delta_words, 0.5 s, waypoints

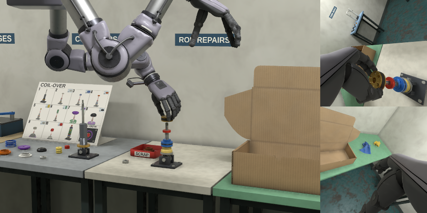R 146 23 1426, 0 100 0, 99 0 11, 96, tips 15 -12 123, 26 105 124, 5 106 125, -16 106 122, -40 102 103. L 25 311 1947, 26 95 16, -51 0 86, 39, tips 14 -20 124, 23 -74 125, 5 -74 126, -13 -68 122, -33 -69 109. Base. Camera 1286, 0 14 99, 100 0 0

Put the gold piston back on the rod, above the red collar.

R right 0 L left 1 down 3 away 1 tipaway 0 close 15t503476494i499514497m500510497r500500500l500500500 B500500500
